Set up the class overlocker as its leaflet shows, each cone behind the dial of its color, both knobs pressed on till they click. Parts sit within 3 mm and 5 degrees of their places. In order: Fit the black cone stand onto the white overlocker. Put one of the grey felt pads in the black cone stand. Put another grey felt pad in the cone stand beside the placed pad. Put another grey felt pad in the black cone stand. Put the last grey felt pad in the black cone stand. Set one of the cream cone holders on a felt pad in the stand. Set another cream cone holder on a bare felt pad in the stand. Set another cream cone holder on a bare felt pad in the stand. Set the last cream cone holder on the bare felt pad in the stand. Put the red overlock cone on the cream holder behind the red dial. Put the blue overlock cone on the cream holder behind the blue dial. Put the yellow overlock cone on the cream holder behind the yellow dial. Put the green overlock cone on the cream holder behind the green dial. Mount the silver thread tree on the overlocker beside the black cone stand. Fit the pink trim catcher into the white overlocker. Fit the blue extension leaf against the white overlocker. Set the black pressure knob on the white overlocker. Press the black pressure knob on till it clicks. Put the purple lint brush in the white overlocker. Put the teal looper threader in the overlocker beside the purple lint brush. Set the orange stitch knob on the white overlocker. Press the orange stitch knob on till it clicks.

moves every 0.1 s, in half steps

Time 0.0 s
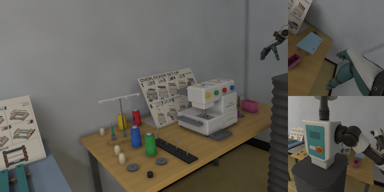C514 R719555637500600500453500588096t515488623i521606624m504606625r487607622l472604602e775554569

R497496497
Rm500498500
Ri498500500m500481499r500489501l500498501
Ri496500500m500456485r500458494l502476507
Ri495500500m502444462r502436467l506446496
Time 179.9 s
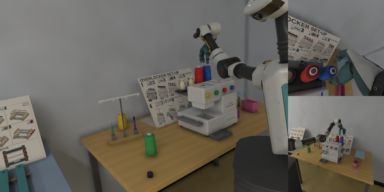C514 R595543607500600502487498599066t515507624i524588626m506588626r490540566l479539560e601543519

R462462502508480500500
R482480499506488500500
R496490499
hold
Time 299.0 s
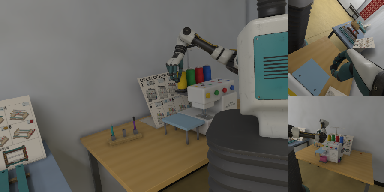C514 R543556542499600504430502429018t515531624i523564625m506564624r490543556l478542551e616540518

B511490434
B509491443
B508493454
B506495464
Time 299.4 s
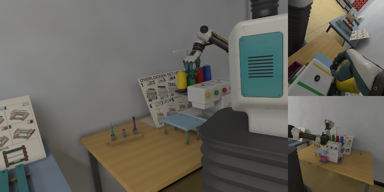C514 R566556552500600504419502442018t515531624i523564625m506564624r490543556l478542551e634540516

B504496475
B502498487
hold
R500496497501500499500
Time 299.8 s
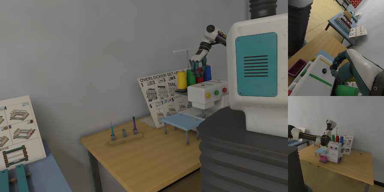C514 R574556554500600504416502446018t515531624i523564625m506564624r490543556l478542551e639540515

R498496496
hold
hold
R508504497497500500500
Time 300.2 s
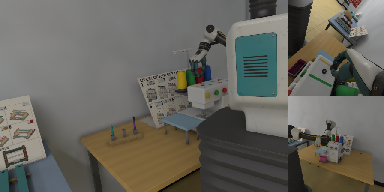C514 R573556554501600504416503446018t515531624i523564625m506564624r490543556l478542551e639540515

R516512498494500500500
R521520498493498502500
R520522500493498502500
R513518498
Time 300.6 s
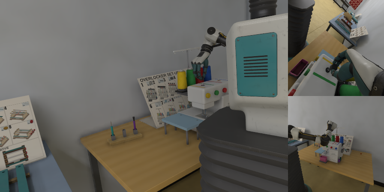C514 R577559554500600500417500445018t515531624i523564625m506564624r490543556l478542551e643538514

R506512497
hold
R498500496
hold
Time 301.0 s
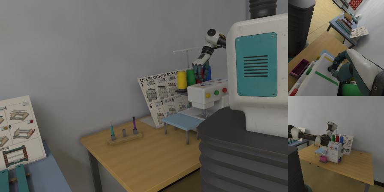C514 R577562554500600499417500445018t515531624i523564625m506564624r490543556l478542551e644538513

hold
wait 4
R501496496
hold
hold
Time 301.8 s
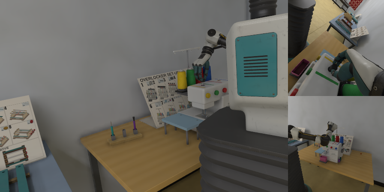C514 R577562553500600499417500445018t515531624i523564625m506564624r490543556l478542551e645538513

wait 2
R499500499499500501500
R499504499
R500506497
R500508497
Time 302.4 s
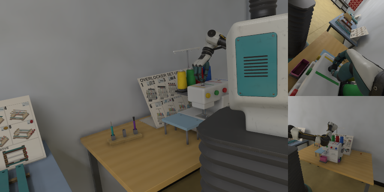C514 R577563554499600498417499445018t515531624i523564625m506564624r490543556l478542551e645538513

R500508497
R500510497
R500508497
R500508497
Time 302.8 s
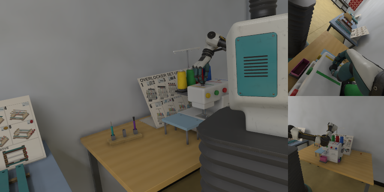C514 R577565554499600498417499445018t515531624i523564625m506564624r490543556l478542551e645538512

R500508497
R500510497
R500510497
R498508496
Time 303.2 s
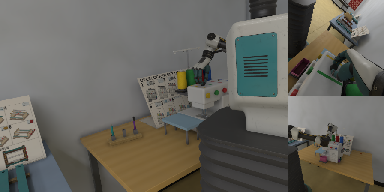C514 R577567554499600499417499445017t515531624i523564625m506564624r490543556l478542551e646539512

R498512496
R500516497
R500520497
R500516497i498484494m500490496
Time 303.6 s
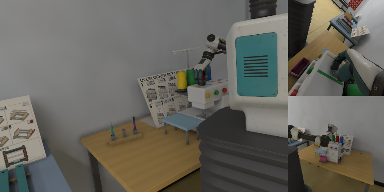C514 R577569554499600499417498445015t513533623i523564625m506562624r490543556l478542551e646539512

R500518494i499486495
R500496497500500500500
hold
hold
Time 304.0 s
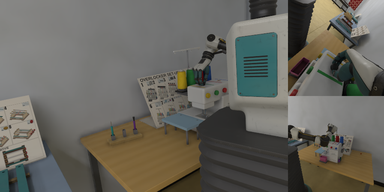C514 R577569554499600499417499445015t512533623i525563625m507562624r490543556l478542551e646539512

R500498494
hold
hold
R500494494
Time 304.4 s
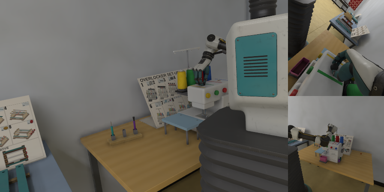C514 R577569554499600499417499445015t512533623i525563625m507562624r490543556l478542551e646539512

R500492494
hold
hold
hold
Rt503514496i498493498m499494498
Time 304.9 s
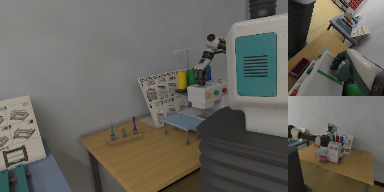C514 R577568554499600499417499445015t512533623i525563625m507562624r490543556l478542551e646538512

Rt500501500i500500501m500499500
Rt500498500i500502500m500502500
Rt500496500i501504500m501504500
Rt501491500i500509499m500510500r500499502l500499501
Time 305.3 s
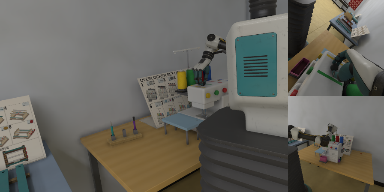C514 R577568554499600499417499445021t512529623i525565625m506564624r490543556l478542551e646538512

Rt503489500m500511500r500497503l501497503
Rt503492501i499505500m500507501r500498506l500498505
R500496497499500499500t502497501m500502501r500499504
R500490497r500500503l500500502
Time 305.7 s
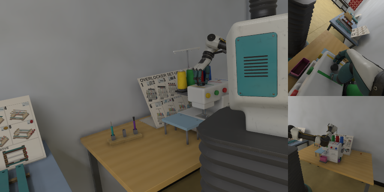C514 R577568553499600499417499445039t514520624i524573625m507574625r490541561l478539555e646539512

R500480497r500500502l501500502
R500470497r500500502
R500466497r500500502
R500472497r500500502l500500502
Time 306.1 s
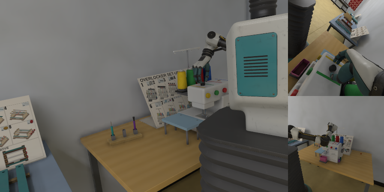C514 R577564553500600498417499445038t515520624i524573625m507573625r490541563l479539557e645538513

R501484499r500500502
Rr500500502l500500502
hold
hold
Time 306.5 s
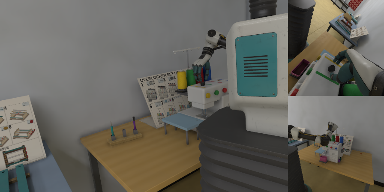C514 R578562554500600498417499445038t515520624i524573625m507573625r490541566l478539559e645538513

Rt500505500i500496500m500495500
hold
Rt500505500i500496500m500495500
Rt500505500i500496500m500495500
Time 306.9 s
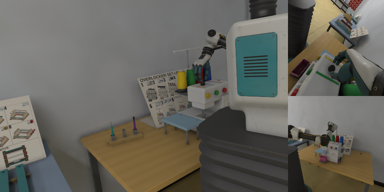C514 R578562554500600498417499445028t515525624i524569625m507568625r490541566l478539559e645538513

Rt500504500i500496500m500495500
Rt500505500i500496500m500495500
Rt500505500i500496500m500494500
Ri500496500m500494500
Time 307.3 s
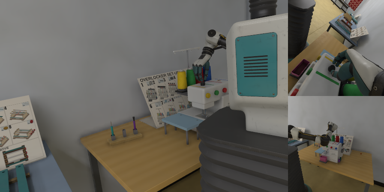C514 R578562554500600498417499445017t515531625i524564625m507562626r490541566l478539559e645538513

Rt500505500i500496500m500494500
Rt500505500i500496500m500494500
Rt500505500i500496500m500494500
Rt500505500i500496501m500494500
